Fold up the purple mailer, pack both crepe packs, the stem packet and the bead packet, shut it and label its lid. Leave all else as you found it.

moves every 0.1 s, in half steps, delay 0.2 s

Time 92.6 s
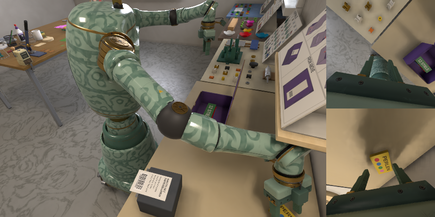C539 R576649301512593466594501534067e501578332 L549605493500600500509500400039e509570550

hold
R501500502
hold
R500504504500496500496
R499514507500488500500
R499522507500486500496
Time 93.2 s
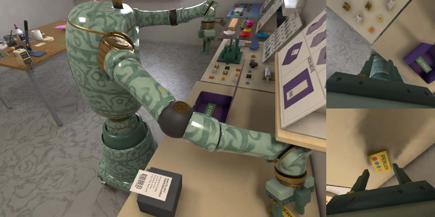C539 R577649301513593465594500535067e501578332 L549605493500600500509500400039e509570550

R499524503
R500520500500498500496
hold
R498500501499500498496
R498498501
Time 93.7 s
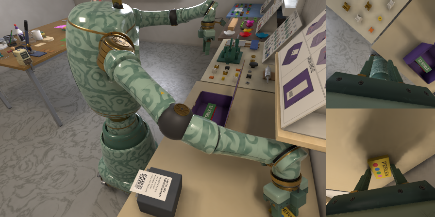C539 R577655302515593466591500542055e501580333 L549605493500600500509500400039e509570550

R498500501500500500496
hold
R500500500500500500496
R490494507
R472486520
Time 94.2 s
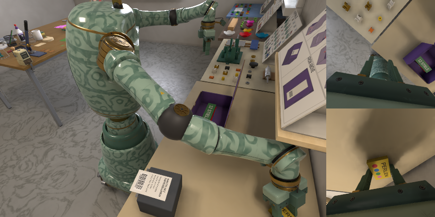C539 R577655302516593466591500542049e501580333 L549605493500600500509500400039e509570550

R448474535
R423464551
R411460562
R407462567
R407468571
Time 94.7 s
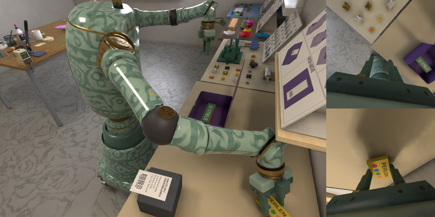C539 R561648313516592465591499542049e485572322 L549605493500600500509500400039e509570550

R408474577
R412476582
R421476589
R429476596
R438476600501502502500
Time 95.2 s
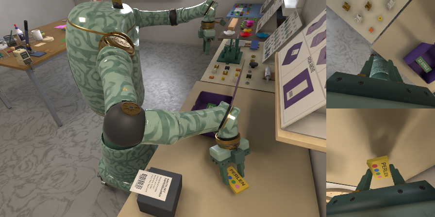C539 R540641332516593466591500542049e472564316 L549605493500600500509500400039e509570550

R444476606501512502500
R450476609501526502500
R468476613501536502500e593538536
R491478617500540500500
R513480616500542500500
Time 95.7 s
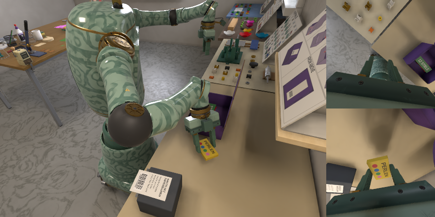C539 R524634363509593464597500526049e484570321 L549605493500600500509500400039e509570550

R529482616500542500500
R539486613500542500500
R541490612502542499500
R542494611502542499500
R546498609502542499500
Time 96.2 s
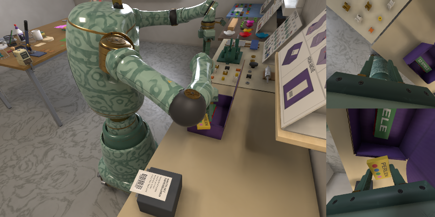C539 R530630391496592462600500490049e516571345 L549605493500600500509500400039e509570550

R543500600502538499500
R532502576504528498500
R519500547504516498500
R508500519
R502500504502502499500
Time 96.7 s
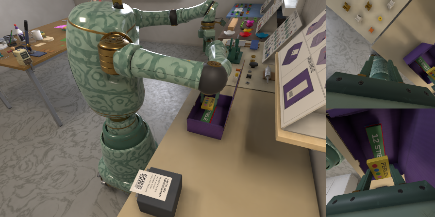C539 R541630416484592465591500459049e528568367 L549605493500600500509500400039e509570550

hold
hold
R499518498e496522497
R499540498e494540501
R501560497
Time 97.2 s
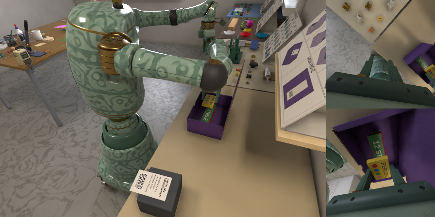C539 R541632417484593466591500458049e528570367 L549605493500600500509500400039e509570550

R500564500
R500546500
R499524498500500500517
hold
hold
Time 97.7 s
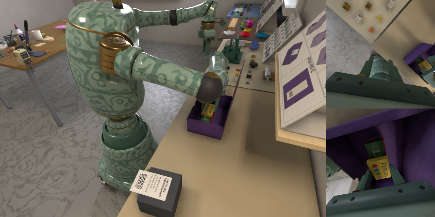C539 R541644417484593466591500458049e526580368 L549606493500600500509500400039e509570550

hold
hold
R500500500
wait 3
R498484501
R498464501
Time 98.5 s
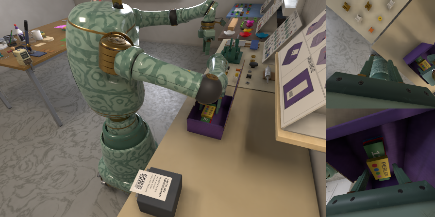C539 R541645416484593466591500458066e526581368 L549605493500600500509500400039e509570550

R500440500
R499426498
R497436499
R498458501500500500500e503474496
R498478501
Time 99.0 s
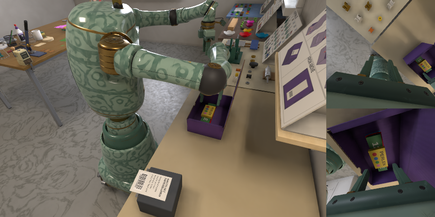C539 R541631416484593466591500458066e528569367 L549605493500600500509500400039e509570550

hold
hold
hold
B500501497
R500498500 B499504487
B497508473
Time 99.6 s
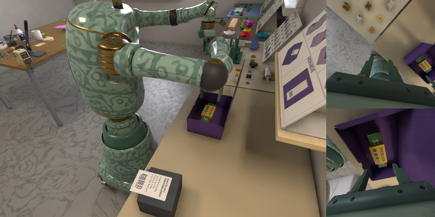C539 R541628416484593466591500458066e528568366 L549605493500600500509500400039e510570550

B495512459
B495516447
B494519438
B494521431
B493521427
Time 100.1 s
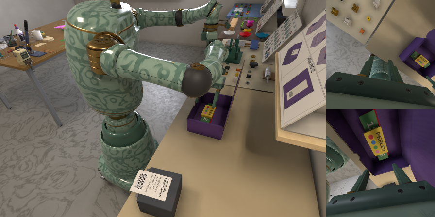C539 R531628404479593469582500443066e510568357 L552605478500600500492500400039e522570542

B493521426
B493521428
B494520435
B495518442
B496514453
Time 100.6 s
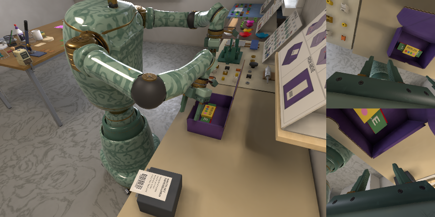C539 R511628389471593476564500423066e478568349 L550605455500600500466500406039e539570523

B496510465
B498506479
hold
hold
hold
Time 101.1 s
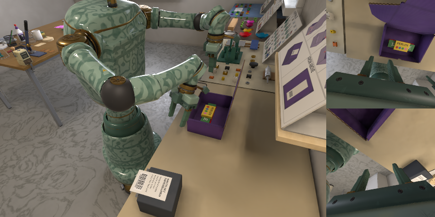C539 R501628384469593480555500417066e464568348 L548605445500600500455500411039e544570515

hold
L502494508497510499500
L507492517495524498500
L512488526490540499500
R498496501 L514482531486550499500
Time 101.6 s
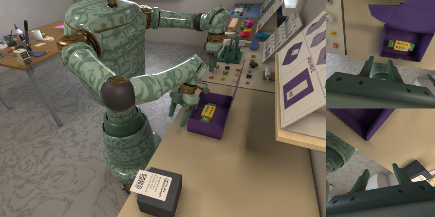C539 R502628384469593480555500417066e464568348 L549605447500600498448498415039e544571517

R499478503507494496500 L520482532486554499500
R500454504515486490500 L524484528487556498500
R502426508524478485500 L531490515487556498500
R507404508531472481500 L538494502486556499500e496520500
R526400502534468479500 L539500492486556499500e496518489
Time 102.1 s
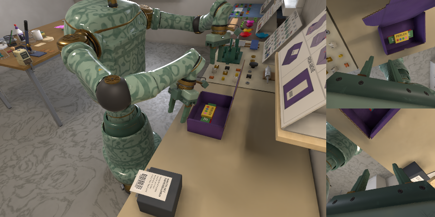C539 R502619385477596487563505422066e460564345 L555601454497599485413490451039e543577525

R548414492536468478484 L538502486487556498500e498512483
R575448480538468477500 L537504480486556496500e498512471
R595484466536468478490 L536506478485556497500e498512467
R602506461536468478500 L535508476486556499500e499508460
R603512460533470477500 L535506476485556497500e500496459
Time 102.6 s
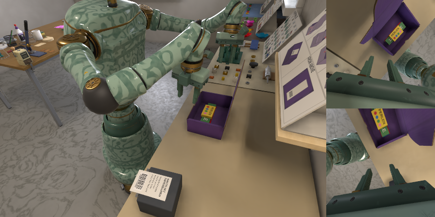C539 R518601381497599516585512448040e457567343 L566602450487596476401487503039e542581520

R603516460524478482500 L540504474486552496500
R599516464514488488500 L546506471489544497500
R579514473 L546510471492526498500e499474439
R553510480499498498500 L540508474e500470450
R527504490 L523502483
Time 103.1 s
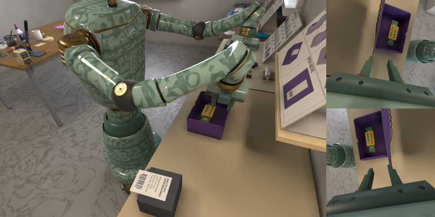C539 R544604371504593536593509465040e472572357 L578604442476593473411490545039e542577504

hold
L500496500
hold
hold
hold
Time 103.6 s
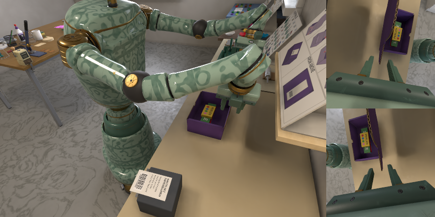C539 R548604370505593536594508466040e476570360 L581605440477593473411491545039e541575501

R502512508500506500500 L498510501
R503524514499508498493 L496524502499500498494
R503540519499506498500 L494540497
R503546519499502498492 L490548490499500498497
R501540515 L489540488
R501526511 L491526491500500500500
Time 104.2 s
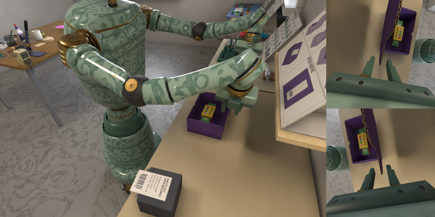C539 R548611373507594535592508462030e474576361 L580611440478594472411492545030e540581501

R499512507 L495510496
L497502499
hold
R500498500500500500469 L498498501500500500470
hold
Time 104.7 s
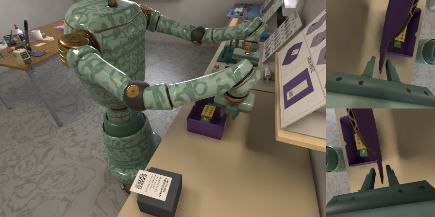C539 R549616375507594535592507462030e474579361 L578616438478594472411492545030e539583501

hold
hold
hold
hold
R495496503498512501500 L496498502502488499500
R493496504498524501500e481516485 L493498504502476499500
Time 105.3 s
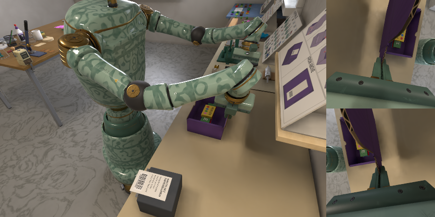C539 R549616375507594535592507462002e474579361 L578616438478594472411492545002e539583501

R489498506498538501500e475522479 L487498505504462498500
R486498508496550502500 L485498506504450500500
R485496510496554502500 L484498504504446500500
R488496511496554502500 L483498502504446500500
R491498512496554502500 L484498500504446500500
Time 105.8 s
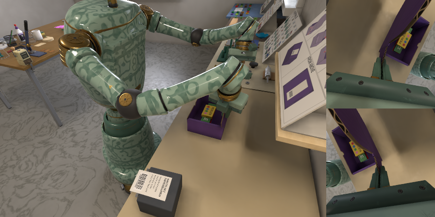C539 R546616377518595527572507431002e467583355 L576616439491594469401493509002e539588510

R491498512496554502500 L486498499504444500500
R492498514496554502500 L485498497504446500500e498504508
R493498513496556502500 L485498497504446500500e499502503
R496498514496554502500 L484498495504446500500e502496499
R496498514496554500500 L485500494504444498500
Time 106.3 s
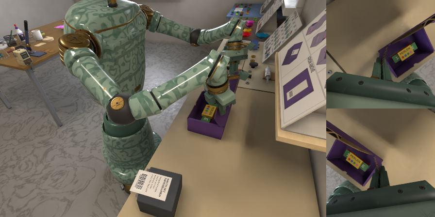C539 R544616380527595513528505404002e463583352 L571616438508595471409495459002e539590515

R493498517494554494500 L484500495501444493500
R489500517493552488500 L480502497498448488500
R487502518493552483500 L478504498493450483500
R487506518493550479500e497514504 L477508499489450481500
R485508519493546474500 L475510500486452478500
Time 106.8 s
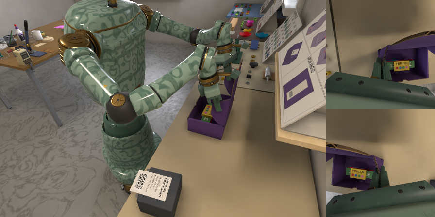C539 R542616385536593492479500402002e463581351 L566616436530593478439501420003e539590515

R484512518492544468500 L476514502482456476500
R481518515488532461500 L476518506478468469500
R476522511483520457500 L476524511478480460500
R473528510480510451500 L476528515477488453500
R473532508478504451500 L477532517478494451500
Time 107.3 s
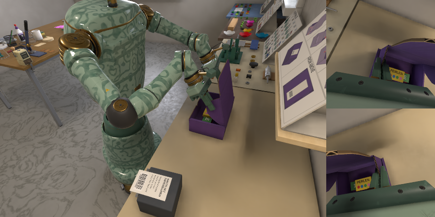C539 R538620391558576470450504413002e460590352 L559620436560576476467496406003e535598518

R474536503474498453500 L482534517482502450500
R476536502472494456500e461532496 L486534517487506450500
R481528499474490469500e474516494 L492526514494508460500
R486520496479492482500e483508493 L496518514501508472500
R493512495489496492500 L500510509503504485500
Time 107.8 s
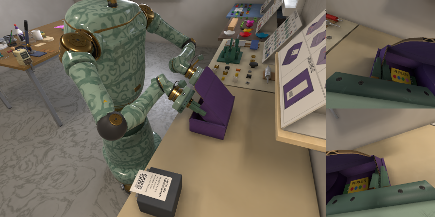C539 R532628393583539461457503410002e450600352 L554629439584539462461496408002e529606529

R495506496496500497500
R498502496
hold
L504500503500498500523
hold
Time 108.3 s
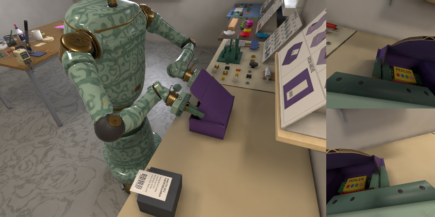C539 R531630393586534462459500409002e449600351 L553630440585534460458500409002e529606530

hold
hold
L496498502
L479492511
L459484520e489514508
